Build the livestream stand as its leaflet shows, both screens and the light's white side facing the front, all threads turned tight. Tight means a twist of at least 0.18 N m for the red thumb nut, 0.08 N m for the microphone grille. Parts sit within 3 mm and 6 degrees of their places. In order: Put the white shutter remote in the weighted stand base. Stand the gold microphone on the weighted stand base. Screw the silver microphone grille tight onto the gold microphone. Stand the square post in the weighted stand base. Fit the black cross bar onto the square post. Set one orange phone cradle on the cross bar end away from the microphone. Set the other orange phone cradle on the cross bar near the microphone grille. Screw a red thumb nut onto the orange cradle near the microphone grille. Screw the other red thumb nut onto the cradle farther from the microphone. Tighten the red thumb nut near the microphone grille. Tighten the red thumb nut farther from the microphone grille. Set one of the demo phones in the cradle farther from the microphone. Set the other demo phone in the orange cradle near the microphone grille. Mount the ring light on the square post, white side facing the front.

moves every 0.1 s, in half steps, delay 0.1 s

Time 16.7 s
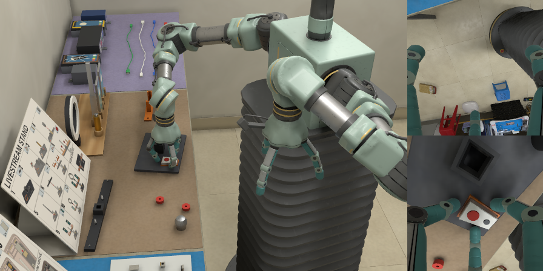C536 R467781613500600500600500492050t500467647i529516646m472516646e472704681 L541692490500600500465500594142t500582647i571459647m429459647e593663454

R501464502t500504500i497499501m503498501
R493444507500504500500t500505500i496498501
R482434516500510500500t500505500i495497500m504498500
R457428533500516500500t500502499i497498499
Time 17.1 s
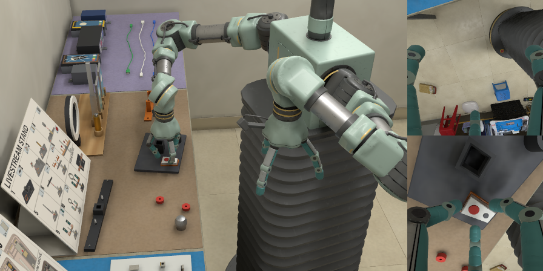C536 R465774614500600500599500490042t500472647i525515647m475515647e472700683 L541692490500600500465500594142t500582647i571459647m429459647e593663454

R434428549500522500500t500506498i492495497m508495497
R412432562500526500500t500503499i496498499m503498499
R399440572500528500500t500506498i492495497m508495497
R392446576500528500500t500498501i502501501m498501501
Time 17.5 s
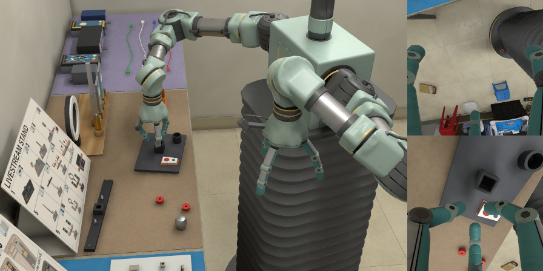C536 R453764623500600500597500476030t500477645i519511645m480511645e474693689 L541692490500600500465500594142t500582647i571459647m429459647e593663454

R389448579500528500500
R387450580500528500500
R389452581500528500500
R390452580501528502500
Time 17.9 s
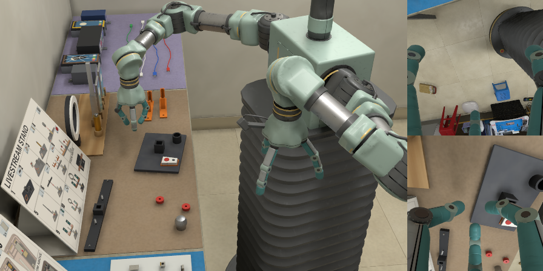C536 R434756635501600500592499461035t500474646i522512646m478513646e475688692 L541692490500600500465500594142t500582647i571459647m429459647e593663454

R390452580501528502500
R389454579501530502500
R389460579501530502500
R394478575501528502500
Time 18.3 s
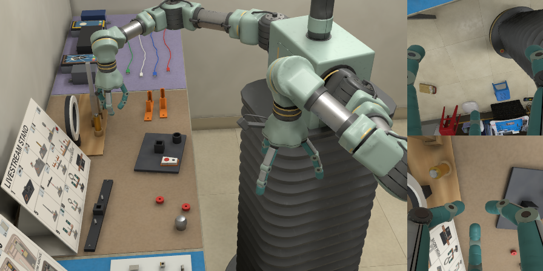C536 R415749648501600500584499446035t500474646i522512646m478513646e473684689 L541692490500600500465500594142t500582647i571459647m429459647e593663454

R407500566501524502500
R436526548501520502500
R466542529501514502500
R489536513
